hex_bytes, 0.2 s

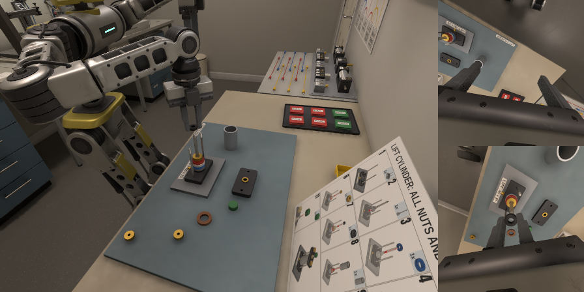R -85 326 534, 0 100 0, 93 0 36, 23. L -94 167 826, 0 100 0, 7 0 100, 110. Base. Camera 526, -3 60 80, 100 5 0

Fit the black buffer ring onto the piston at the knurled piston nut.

8017FA834800800800FFD800800800800800800000800800800
